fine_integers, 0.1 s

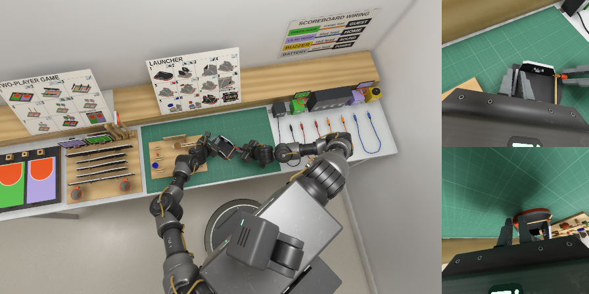R 396 -268 28, 59 15 -79, -24 97 1, 13. L 514 -211 40, 17 -70 -70, -97 -23 0, 14. Base. Camera 177 57 1385, 21 -19 -96, -67 -74 0
39634,-26813,2774,-3022,24658,1129,1338,51392,-21053,4032,19792,-15623,8414,1373,0,0,0

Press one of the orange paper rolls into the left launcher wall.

39634,-26833,2792,-3038,24687,1115,2392,51366,-21082,4030,19796,-15646,8425,1871,8,-4,-4
